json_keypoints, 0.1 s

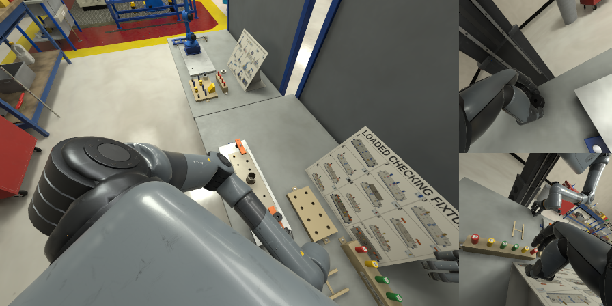R 396 -432 209, -1 0 -100, -50 86 0, 42, tips 17 17 123, 26 76 125, 6 76 124, -13 40 66. L 147 -80 19, 1 1 -100, 90 -44 1, 24, tips 16 -27 123, 26 -70 124, 6 -66 124, -13 -40 62. Base. Camera 109 39 727, 46 31 -83, 56 -83 0
{"right": {"points": [396.9, -431.4, 328.8, 411.8, -458.6, 208.7, 380.5, -404.7, 208.8], "thumb": [17.0, 17.1, 123.3], "index": [26.1, 75.6, 124.7], "middle": [5.6, 76.1, 124.4], "ring": [-13.1, 40.3, 66.3]}, "left": {"points": [145.4, -80.9, 139.4, 166.9, -89.9, 19.6, 127.4, -70.5, 19.2], "thumb": [15.9, -27.3, 122.7], "index": [25.6, -69.6, 124.3], "middle": [5.6, -66.2, 123.5], "ring": [-13.2, -40.4, 61.5]}, "base": [0.0, 0.0, 0.000]}

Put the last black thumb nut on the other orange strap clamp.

{"right": {"points": [396.8, -431.3, 328.6, 411.6, -458.5, 208.6, 380.3, -404.6, 208.7], "thumb": [16.6, 16.4, 123.3], "index": [25.9, 76.0, 124.7], "middle": [5.6, 75.3, 124.3], "ring": [-13.3, 40.2, 65.7]}, "left": {"points": [145.4, -80.9, 139.5, 160.1, -86.7, 19.7, 134.0, -73.9, 19.4], "thumb": [18.3, -42.6, 118.2], "index": [24.7, -58.3, 121.4], "middle": [5.6, -59.0, 121.3], "ring": [-13.2, -40.4, 58.5]}}
